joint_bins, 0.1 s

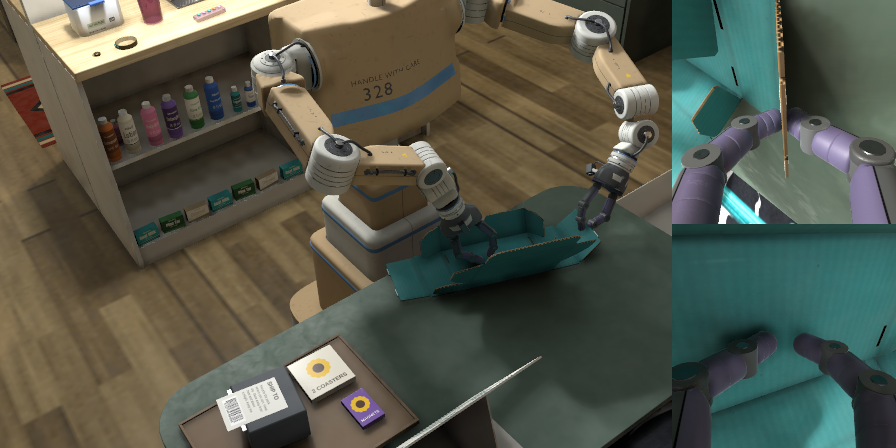R joints 84 14 -106 96 -47 -23 96, 423 -22 24, 28 36 -89, 32 84 44, 10, tips 0 -13 146, 0 14 147. L joints 79 37 -101 59 -39 38 20, 508 206 43, 10 -71 -70, 26 69 -67, 0, tips 0 7 145, 0 -6 146. Torso joints 411. Base. Camera 1356 -911 1196, -67 38 -64, 55 83 -9

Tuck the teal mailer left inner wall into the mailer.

128 128 128 128 128 128 128 43 128 128 128 128 128 128 128 131 129 133 127 124 130 1 128 128 128 128 128 128 128 128 128 128
